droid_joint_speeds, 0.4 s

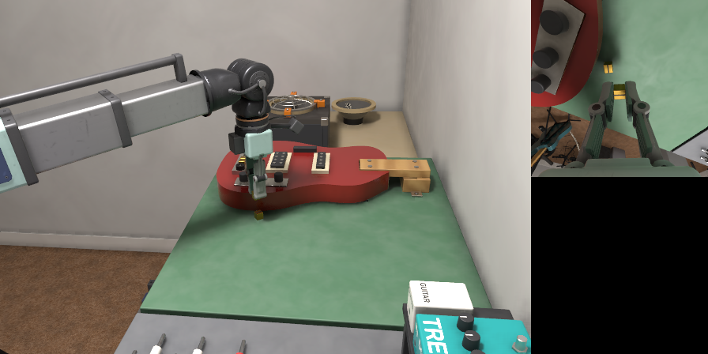R joints 49 94 127 127 0 -94 8, 520 -535 83, 0 0 -100, -83 -55 0, 14. Torso joints 621. Base. Camera -322 -708 526, 88 16 -44, 16 -99 -5

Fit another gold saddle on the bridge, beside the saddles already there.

[-0.17, 0.05, 0.036, 0.036, 0.00, -0.07, -0.52, 1.00, 0.000, 0.000, 0.000, 0.000]
